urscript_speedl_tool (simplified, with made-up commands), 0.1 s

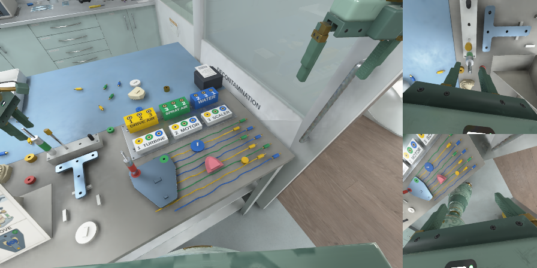R 253 184 296, 0 100 0, 100 0 6, 110. L -558 419 348, 0 100 -1, 25 -1 -97, 42. Base. Head -4 51. Camera 590, 0 78 62, 100 0 0

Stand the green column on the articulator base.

right: speedl(in_tool([0.000, 0.000, 0.000, 0.00, 0.00, 0.00]), a=5)
right: rq_move(0)
left: speedl(in_tool([-0.003, 0.002, 0.121, 0.00, 0.00, 0.00]), a=5)
left: rq_move(156)
set_base([0.000, 0.000, 0.00])
set_head([0.00, 0.00])
